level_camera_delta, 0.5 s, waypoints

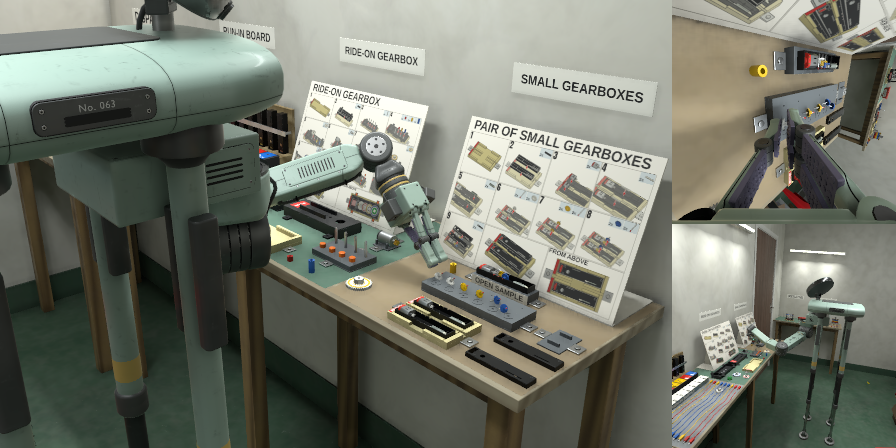R 185 575 1253, 43 71 -55, 45 -70 -55, 7. Base. Camera 628, 0 37 93, 100 1 0

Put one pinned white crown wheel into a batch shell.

R508512490500499499502 B500500500
